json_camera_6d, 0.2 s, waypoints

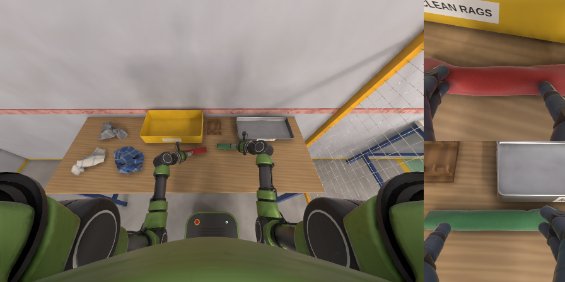R 182 15 911, 1 -14 99, 99 -10 -2, 118, tips 0 -68 146, 12 67 147, -12 67 147. L -201 82 942, -12 -6 99, 99 -7 11, 118, tips 0 68 145, 12 -67 147, -12 -67 146. Base. Head 0 58. Camera 881, 0 -53 -85
{"right": {"position": [0.182, 0.015, 0.911], "rotation": [-0.101, -0.985, -0.140, 0.995, -0.099, -0.022], "gripper": 0.118, "thumb": [0.000, -0.068, 0.146], "index": [0.012, 0.067, 0.147], "middle": [-0.012, 0.067, 0.147]}, "left": {"position": [-0.201, 0.082, 0.942], "rotation": [-0.059, -0.996, -0.068, 0.991, -0.067, 0.112], "gripper": 0.118, "thumb": [0.000, 0.068, 0.145], "index": [0.012, -0.067, 0.147], "middle": [-0.012, -0.067, 0.146]}, "base": [0.000, 0.000, 0.000], "head": [-0.001, 1.014]}

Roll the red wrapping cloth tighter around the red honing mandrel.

{"right": {"position": [0.182, 0.015, 0.911], "rotation": [-0.101, -0.985, -0.139, 0.995, -0.099, -0.022], "gripper": 0.118, "thumb": [0.000, -0.068, 0.146], "index": [0.012, 0.067, 0.146], "middle": [-0.012, 0.067, 0.147]}, "left": {"position": [-0.202, 0.074, 0.946], "rotation": [-0.058, -0.996, -0.067, 0.992, -0.065, 0.111], "gripper": 0.117, "thumb": [0.000, 0.068, 0.146], "index": [0.012, -0.066, 0.147], "middle": [-0.012, -0.067, 0.146]}, "base": [0.000, 0.000, 0.000], "head": [-0.001, 1.013]}
